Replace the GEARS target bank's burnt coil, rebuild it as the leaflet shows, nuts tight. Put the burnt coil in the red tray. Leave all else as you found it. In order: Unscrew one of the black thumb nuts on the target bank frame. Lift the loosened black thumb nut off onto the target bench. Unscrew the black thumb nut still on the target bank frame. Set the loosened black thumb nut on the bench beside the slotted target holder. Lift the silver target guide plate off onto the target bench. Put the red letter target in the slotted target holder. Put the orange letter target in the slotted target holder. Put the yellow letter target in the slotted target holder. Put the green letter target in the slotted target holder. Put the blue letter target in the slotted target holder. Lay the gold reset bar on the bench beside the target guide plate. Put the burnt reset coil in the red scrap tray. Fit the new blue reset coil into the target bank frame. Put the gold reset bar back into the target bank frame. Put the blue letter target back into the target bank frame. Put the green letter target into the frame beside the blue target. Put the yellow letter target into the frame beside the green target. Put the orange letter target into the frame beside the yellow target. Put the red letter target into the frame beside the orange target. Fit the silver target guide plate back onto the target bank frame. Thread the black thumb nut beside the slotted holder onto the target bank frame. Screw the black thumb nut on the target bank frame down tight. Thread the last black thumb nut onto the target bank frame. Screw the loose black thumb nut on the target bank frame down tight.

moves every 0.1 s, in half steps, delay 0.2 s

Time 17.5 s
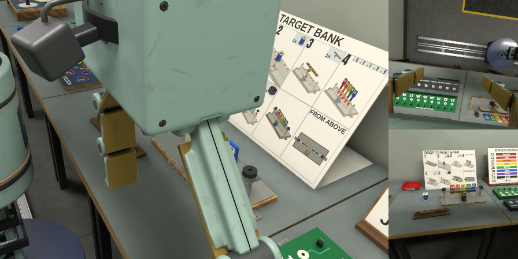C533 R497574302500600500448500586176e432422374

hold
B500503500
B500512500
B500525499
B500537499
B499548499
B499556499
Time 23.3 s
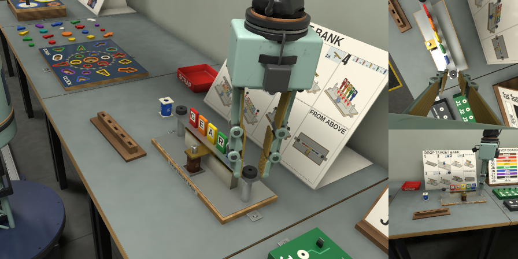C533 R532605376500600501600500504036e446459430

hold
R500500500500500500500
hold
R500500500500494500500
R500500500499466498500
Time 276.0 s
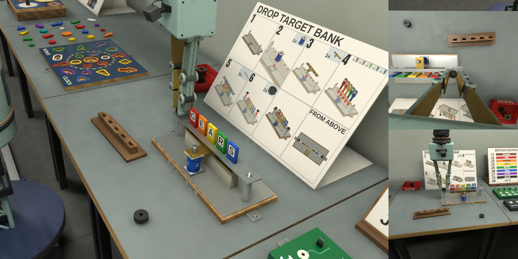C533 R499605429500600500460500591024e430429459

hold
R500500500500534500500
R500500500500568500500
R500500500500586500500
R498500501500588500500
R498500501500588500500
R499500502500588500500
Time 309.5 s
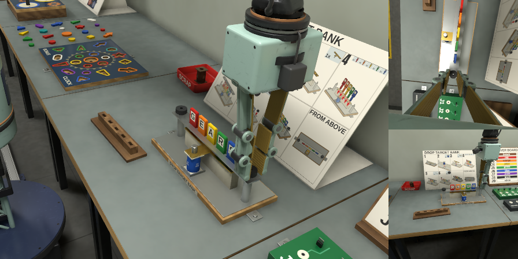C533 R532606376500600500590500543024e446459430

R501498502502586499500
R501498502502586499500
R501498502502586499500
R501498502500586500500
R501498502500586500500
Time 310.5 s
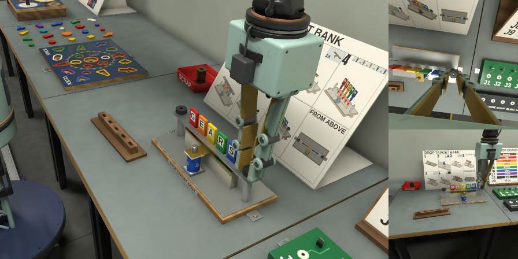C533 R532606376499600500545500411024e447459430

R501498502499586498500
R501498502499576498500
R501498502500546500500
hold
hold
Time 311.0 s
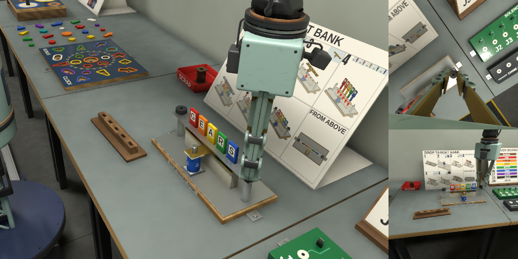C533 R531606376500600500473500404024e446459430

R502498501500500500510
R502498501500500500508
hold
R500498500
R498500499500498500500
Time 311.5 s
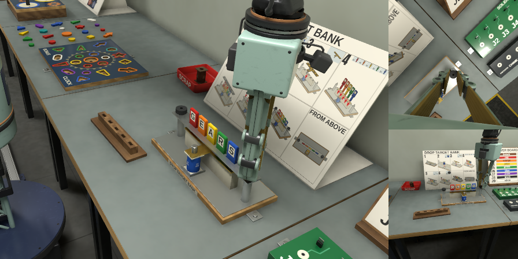C533 R532605377500600500465500406028e447459430

R498500499500474500500
R500500500500442500500
R502500499500420500500
R500500500500412500500
R500500500500412500500
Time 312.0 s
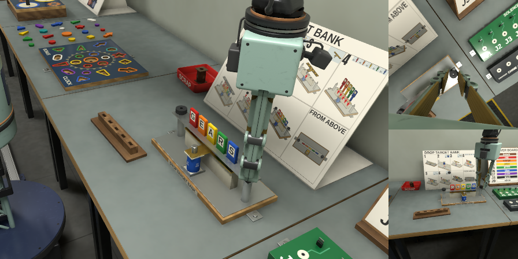C533 R532605377500600500483500401032e446459430

R500500500500414500500
R500500500500414500500
R500500500500414500500
R500500500500414500500
R500500500500414500500
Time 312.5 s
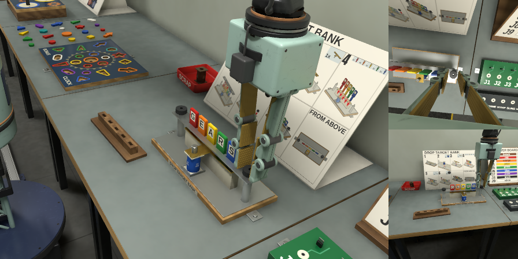C533 R532605377500600500557500418032e446459430

R500500500500414500500
R500500500500414500500
R500500500501414502500
R500500500501414502500
R500500500500412500500
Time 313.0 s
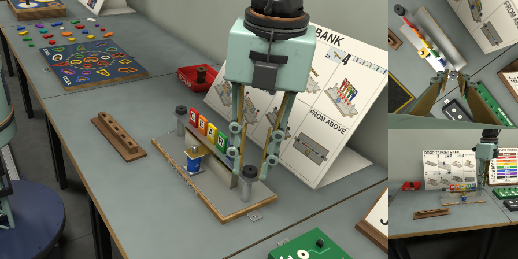C533 R532605377500600500598500482032e446459430

R500500500500414500500
R500500500500414500500
R502500499500414500500
R500500500500414500500
R500500500500414500500
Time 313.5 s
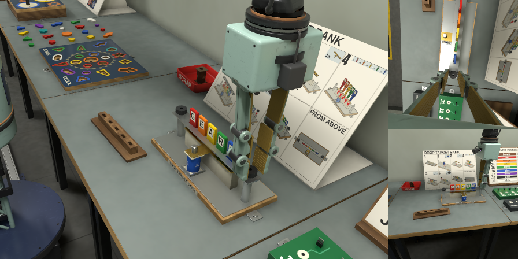C533 R532605377500600500583500556032e447459430

R500500500500414500500
R500500500500414500500
R500500500500414500500
R500500500500414500500
R500500500500414500500
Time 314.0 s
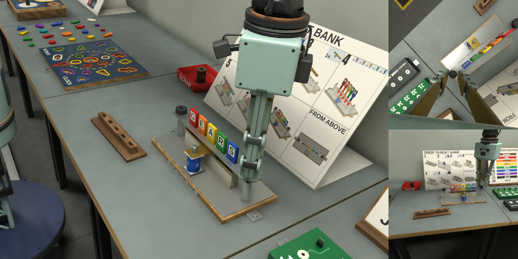C533 R532605377500600500520500598032e446459430

R500500500500412500500
R500500500500414500500
R500500500500414500500
R500500500500414500500
R500500500500414500500
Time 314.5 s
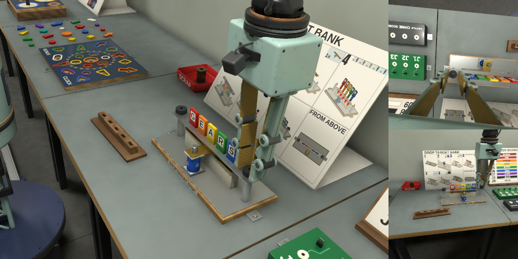C533 R532605377500600500445500584032e446459430

R500500500500414500500
R500500500500414500500
R500500500500414500500
R500500500500414500500
R500500500500414500500
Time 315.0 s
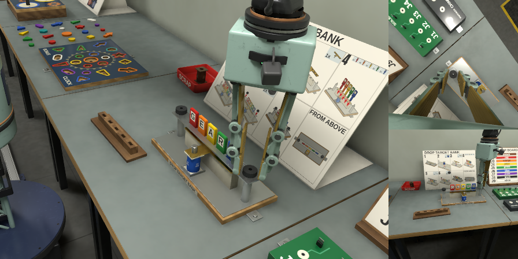C533 R532605377500600500402500522032e446459430

R500500500500414500500
R500500500500414500500
R500500500500418500500
R500500500500446500500
R500500500500478500500
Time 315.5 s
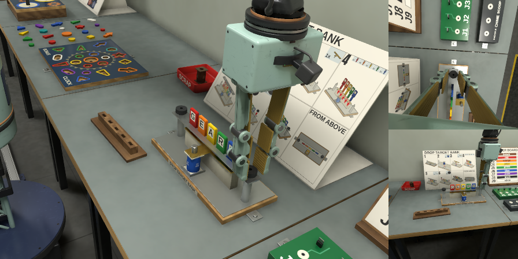C533 R532605377500600500415500447032e446459430

hold
R500500500500500500468
hold
hold
hold
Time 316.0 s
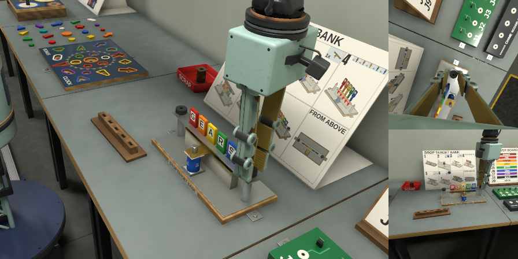C533 R532605377500600500431500428032e446459430

hold
hold
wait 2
R500500500500536500500
R500498500500570500500
R500498500500586500500
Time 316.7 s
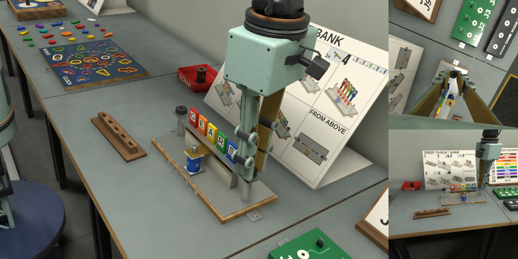C533 R532605376500600500430500429024e447459430

R500498500500586500500
R500498500500586500500
R500498500500586500500
R500498500500586500500
R500498500500586500500
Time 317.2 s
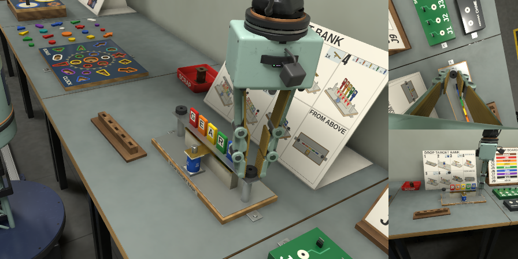C533 R532605377500600500400500497024e446459430

R500498500500586500500
R500498500500586500500
R500498500500586500500
R500498500500586500500
R500498500500586500500
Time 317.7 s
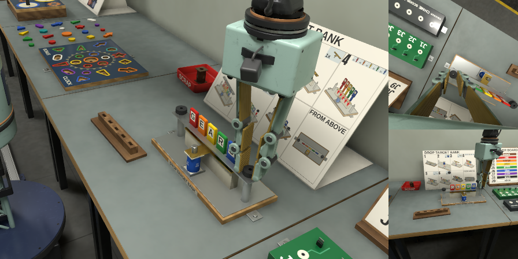C533 R532605376500600500427500568024e446459430

R500498500500588500500
R500498500500586500500
R500498500500586500500
R500498500500586500500
R501498502500588500500
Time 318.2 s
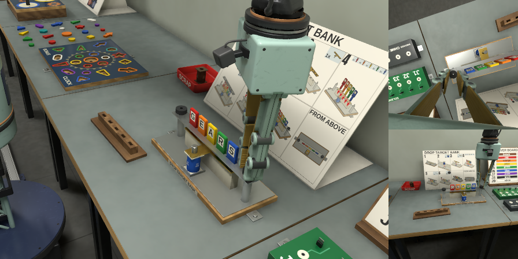C533 R532606376500600500495500600024e446459430

R499498502500586500500
R499498502500586500500
R498498501500586500500
R500498500500586500500
R501498502500586500500
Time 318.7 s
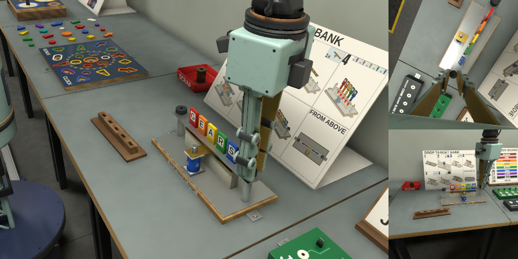C533 R532606376500600500567500574024e446459430

R501498502500586500500
R501498502500586500500
R501498502500586500500
R501498502500588500500
R501498502500586500500
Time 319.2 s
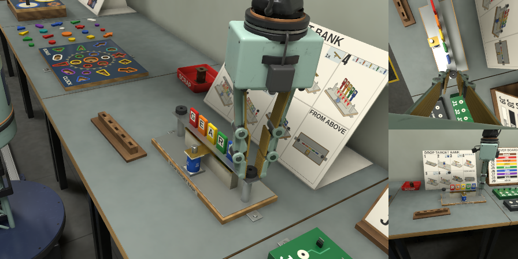C533 R532606376500600500600500506024e446459430

R501498502500586500500
R501498502500586500500
R501498502502586499500
R501498502502586499500
R501498502500586500500
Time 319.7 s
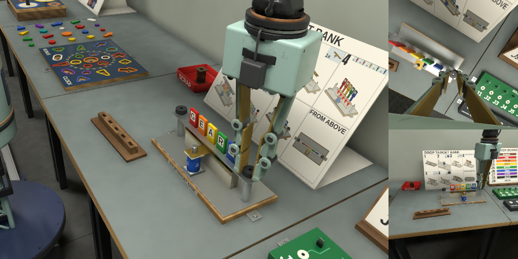C533 R532606376500600500576500435024e447459430

R501498502500586500500
R501498502500586500500
R501498502500586500500
R501498502500586500500
R501498502499576498500
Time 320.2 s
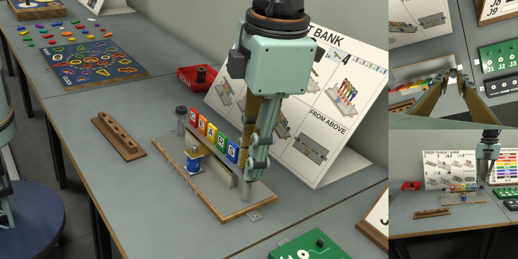C533 R532606376499600500509500400024e447459430

R501498502499546498500
hold
hold
R501498502500498500510
R501498502500498500508
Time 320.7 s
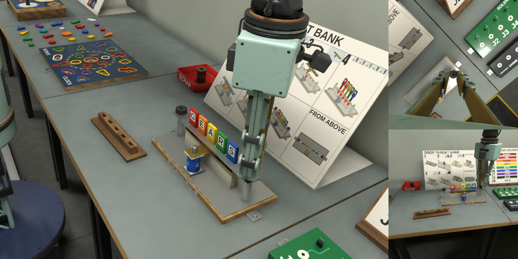C533 R532606376500600500465500406024e446459430

hold
hold
hold
R499500498500476500500
R499500498500444500500
R500500500500420500500
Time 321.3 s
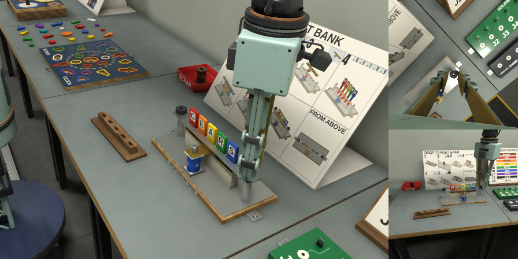C533 R532605377500600500466500406032e446459430

R500500500500416500500
R500500500500416500500
R500500500500416500500
R500500500501414502500
R500500500501416502500
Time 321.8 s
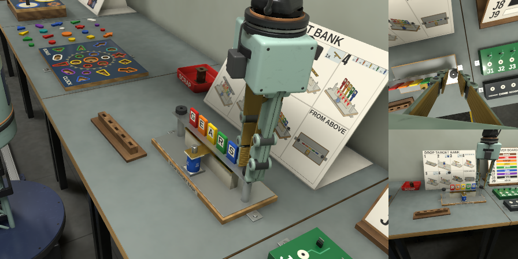C533 R532605377500600500528500404032e446459430

R502500499500416500500
R500500500500416500500
R500500500500416500500
R500500500500416500500
R500500500500416500500
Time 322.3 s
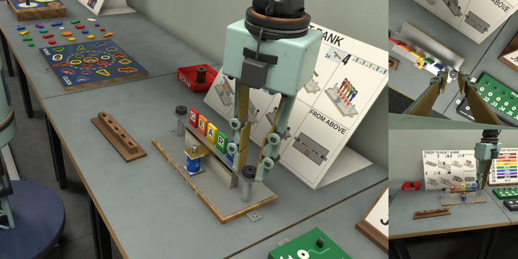C533 R532605377500600500586500450032e447459430

R500500500500416500500
R500500500500416500500
R500500500500416500500
R500498500500416500500
R500500500500416500500
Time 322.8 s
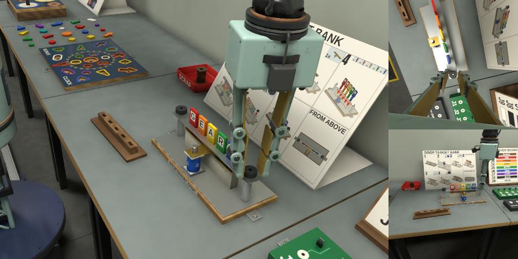C533 R532605377500600500597500523032e447459430

R500500500500416500500
R500500500500416500500
R500500500500416500500
R500500500500416500500
R500500500500416500500
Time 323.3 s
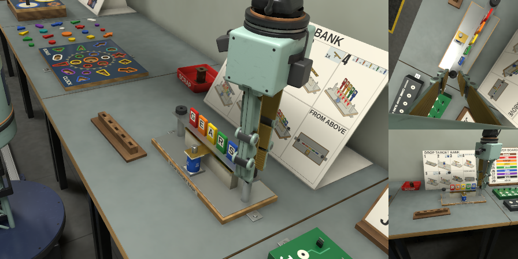C533 R532605377500600500555500584032e446459430

R500500500500416500500
R500500500500416500500
R500500500500434500500
R500500500500466500500
hold
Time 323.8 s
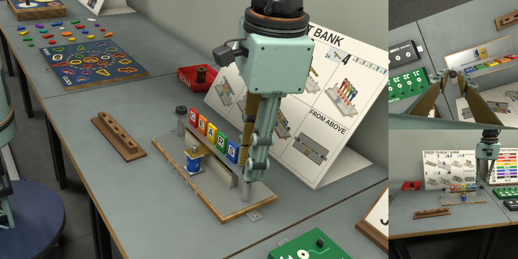C533 R532605377500600500482500598032e446459430

hold
R500500500500500500468
hold
hold
hold
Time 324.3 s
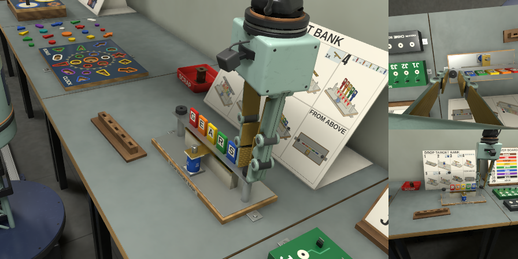C533 R532605377500600500467500595030e446459430

hold
hold
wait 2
R500500500500534500500
R500500500500568500500
R500500500500586500500
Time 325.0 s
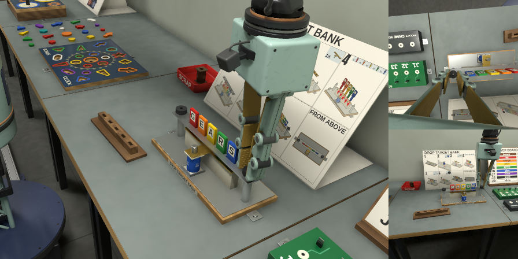C533 R532605376500600500469500595024e446459430

R501500502500584500500
R501500502500584500500
R501500502500584500500
R500500500500584500500
R500500500500584500500
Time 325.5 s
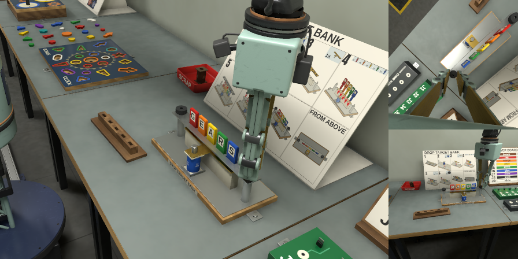C533 R532605376500600500542500591024e446459430

R501500502500584500500
R501500502500584500500
R501500502500584500500
R501500502500584500500
R501500502500586500500
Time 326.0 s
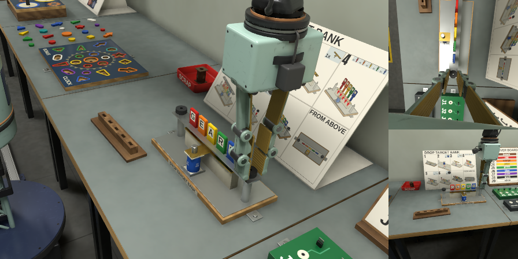C533 R532605376500600500593500538024e446459430

R501500502500586500500
R501500502500584500500
R501500502502584499500
R501500502502584499500
R501500502502586499500
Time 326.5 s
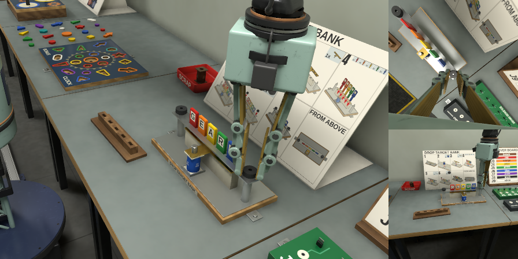C533 R532605376500600499593500464024e447459430

R500500500500586500500
R498500499500586500500
R498500501500588500500
R498500501500590500500
R498500501500588500500
